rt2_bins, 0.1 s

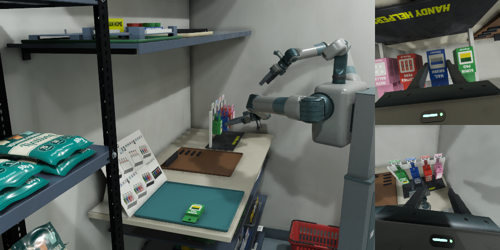R 636 -262 414, 70 0 -71, 0 -100 0, 72. L 816 -105 141, 86 39 -32, -42 91 0, 59. Base. Camera -652 1823 788, 67 -70 -26, -73 -69 -2

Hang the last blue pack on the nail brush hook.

0 128 128 128 128 128 128 112 128 128 128 128 128 128 112 128 128 128
